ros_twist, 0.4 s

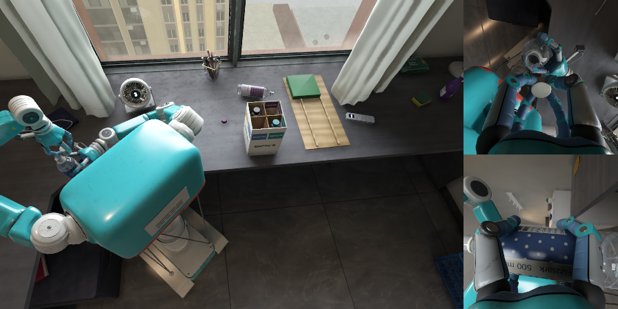R 324 133 951, -18 98 9, -69 -6 -72, 75, tips 0 -48 123, 40 0 122, 0 40 122, -44 0 123. L 316 87 1092, -1 0 -100, 99 16 0, 24, tips 0 18 122, 17 0 123, 0 -19 122, -19 0 122. Base. Camera -446 102 1930, 29 -41 -87, -77 -63 4

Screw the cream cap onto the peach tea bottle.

right_twist: {linear: {x: 0.000, y: 0.000, z: 0.000}, angular: {x: 0.00, y: 0.00, z: 0.00}}
right_gripper: {position: 0.060}
right_thumb: {thumb_x: 0.000, thumb_y: 0.000, thumb_z: 0.000}
right_index: {index_x: 0.003, index_y: -0.001, index_z: 0.001}
right_middle: {middle_x: 0.000, middle_y: 0.002, middle_z: 0.001}
right_ring: {ring_x: 0.000, ring_y: -0.003, ring_z: -0.002}
left_twist: {linear: {x: 0.001, y: 0.029, z: -0.003}, angular: {x: -0.17, y: -0.17, z: 0.00}}
left_gripper: {position: 0.009}
left_thumb: {thumb_x: 0.000, thumb_y: 0.000, thumb_z: 0.000}
left_index: {index_x: 0.000, index_y: 0.000, index_z: 0.000}
left_middle: {middle_x: 0.000, middle_y: 0.000, middle_z: 0.000}
left_ring: {ring_x: 0.000, ring_y: 0.000, ring_z: 0.000}
cmd_vel: {linear: {x: 0.000, y: 0.000}, angular: {z: 0.000}}
